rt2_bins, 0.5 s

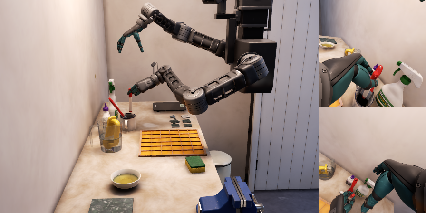R 635 18 441, 0 0 -100, 100 4 0, 96, tips 15 -12 123, 21 106 124, 4 106 125, -13 107 122. L 645 24 213, 72 -36 -59, -46 -89 -3, 4, tips 16 -33 124, 15 -60 126, 7 -45 63, -10 -43 55. Camera 524 1801 702, -2 -95 -31, -100 3 -1

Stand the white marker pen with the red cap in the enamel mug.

0 128 128 128 128 128 128 0 128 128 128 128 128 128 128 128 128 128 128 128 122 126 79 134 119 144 255 128 128 128 128 128 128 128 128 128 128 128 128
